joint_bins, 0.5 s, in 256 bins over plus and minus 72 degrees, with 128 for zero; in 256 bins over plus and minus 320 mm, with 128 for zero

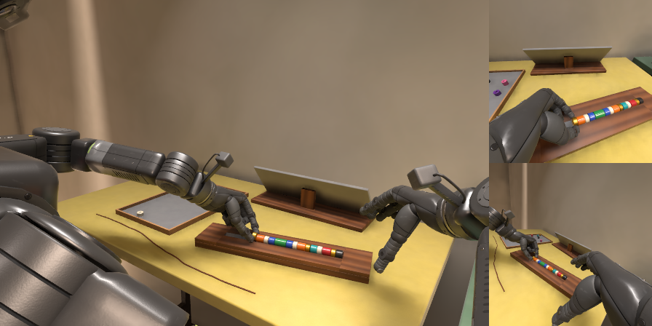R joints 48 53 -9 91 102 -73 -12, 546 -293 134, 1 58 -81, 81 47 35, 96, tips 15 -12 123, 21 106 124, 4 106 125, -13 107 122, -28 104 102. L joints 94 29 -93 103 40 -58 115, 589 -15 37, 12 -56 -82, -97 -25 2, 7, tips 15 -30 125, 15 -61 126, 6 -44 71, -10 -40 63, -22 -39 57. Torso joints 169. Base. Camera -7 -450 407, 76 59 -27, 61 -79 0

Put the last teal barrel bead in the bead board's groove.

128 128 128 128 128 128 128 255 128 128 128 128 128 128 128 128 128 128 128 128 128 128 128 131 129 129 128 132 126 125 59 128 131 128 128 124 128 128 128 128 128 128 128 128 128 128 128 128 128 128
